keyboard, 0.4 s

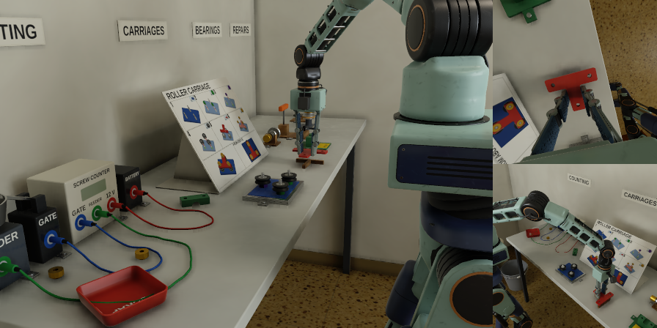R 180 349 1371, -1 100 0, 91 1 -41, 29. Base. Camera 1206, -1 28 96, 100 3 0

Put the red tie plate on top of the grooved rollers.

> a2 r30 s3 e2 x11
